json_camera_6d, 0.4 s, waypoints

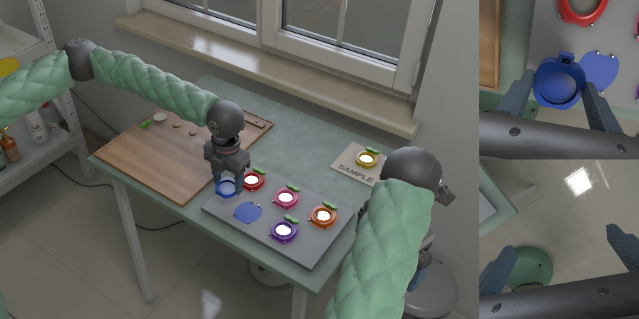R 258 178 875, 2 74 67, 57 54 -61, 110. L -30 62 1282, 2 74 67, 81 39 -45, 59. Camera 995, -2 -74 -67
{"right": {"position": [0.258, 0.178, 0.875], "rotation": [0.820, -0.401, 0.410, 0.572, 0.543, -0.615], "gripper": 0.110}, "left": {"position": [-0.030, 0.062, 1.282], "rotation": [0.593, -0.548, 0.591, 0.805, 0.389, -0.448], "gripper": 0.059}}

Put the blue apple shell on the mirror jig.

{"right": {"position": [0.258, 0.178, 0.875], "rotation": [0.828, -0.390, 0.403, 0.561, 0.547, -0.622], "gripper": 0.110}, "left": {"position": [0.020, 0.103, 1.273], "rotation": [0.601, -0.550, 0.580, 0.799, 0.392, -0.456], "gripper": 0.055}}
